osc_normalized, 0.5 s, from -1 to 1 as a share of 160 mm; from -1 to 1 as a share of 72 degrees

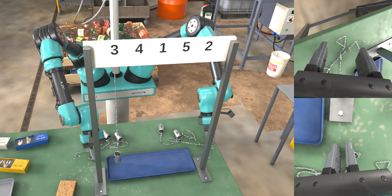R 735 -188 20, 49 10 -86, 20 -98 0, 13. L 746 337 55, 41 9 -91, 82 -47 33, 60. Camera 1525 -184 910, -78 21 -60, 23 97 4

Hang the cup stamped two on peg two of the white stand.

[0.000, 0.001, 0.001, 0.002, 0.005, 0.000, 1.00, -0.001, 0.001, 0.000, 0.000, 0.000, 0.000, -0.27]
